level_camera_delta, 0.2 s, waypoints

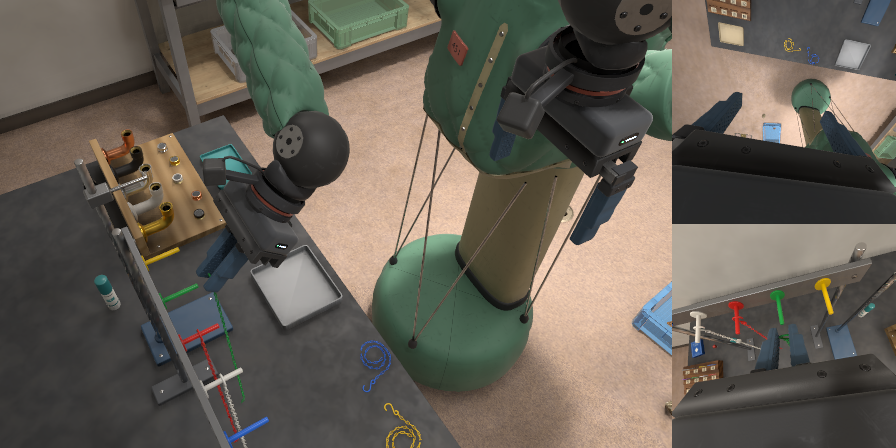R -154 610 414, -61 70 -36, -51 0 86, 15. L 197 405 379, 0 100 0, -46 0 89, 110. Camera 1827, 0 77 63, 100 -1 0

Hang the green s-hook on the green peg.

R500500500500500500496 L500500500500500500500
